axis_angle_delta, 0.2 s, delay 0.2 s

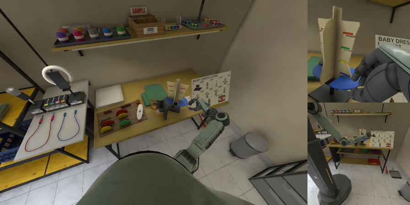R 577 -403 968, 47 41 -78, 88 -27 39, 14, tips 19 39 149, 31 72 150, 8 73 150, -13 49 79. Base. Head -10 49. Camera 107 -13 1629, 64 -11 -76, -17 -99 0

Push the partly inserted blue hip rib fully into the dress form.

position: 0.2 1.0 0.2; rotation: -0.82 -0.32 0.47 17.7; gripper: 1.4; thumb: 0.0 -0.1 0.0; index: 0.0 0.0 0.0; middle: 0.0 0.0 0.0; ring: 0.0 0.0 0.0
base: 0.0 0.0 0.0
